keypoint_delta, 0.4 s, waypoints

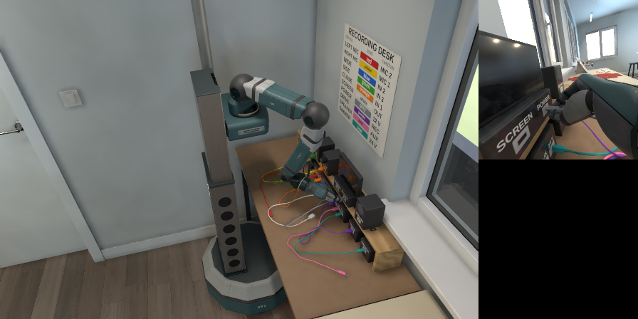R 323 1079 1105, 86 50 -7, 11 -32 -94, 0, tips 14 37 124, 16 58 125, 7 45 63. Base. Camera 1219, -5 60 80, 100 9 0

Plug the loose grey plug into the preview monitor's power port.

R506517497518463513516470511t506527487i505473487m500500500 B500500500
